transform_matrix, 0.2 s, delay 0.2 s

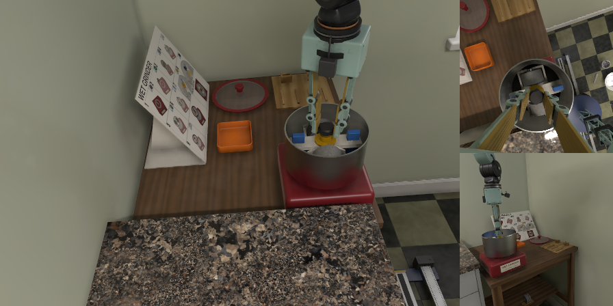R 634 411 230, 0 1 -100, -44 -90 -1, 38. Camera -89 592 850, 72 6 -69, -1 -100 -10
matrix: 0.900 -0.436 0.003 0.634 -0.436 -0.900 0.006 0.411 0.000 -0.007 -1.000 0.230; gripper: 0.038

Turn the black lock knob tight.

matrix: 0.439 -0.898 -0.001 0.634 -0.898 -0.439 0.001 0.412 -0.002 0.000 -1.000 0.230; gripper: 0.025
